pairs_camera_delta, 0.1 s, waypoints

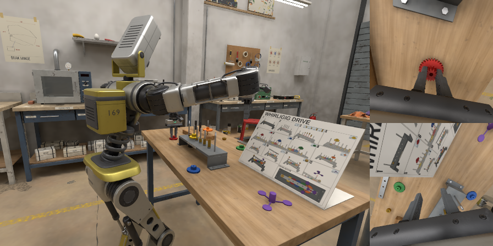R 306 -35 935, -2 98 22, -42 19 -89, 43. L -80 92 1340, -2 98 21, -91 7 -41, 20. Base. Camera 407, 2 -98 -22

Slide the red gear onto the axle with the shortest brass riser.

R: position x=+0 y=+0 z=+0 rotation rx=+0.0 ry=+0.2 rz=+0.1 | L: position x=+3 y=-75 z=-18 rotation rx=-0.4 ry=+0.0 rz=+0.0 grip=-20 | base forward=+0 left=+0 turn_left=+0.0
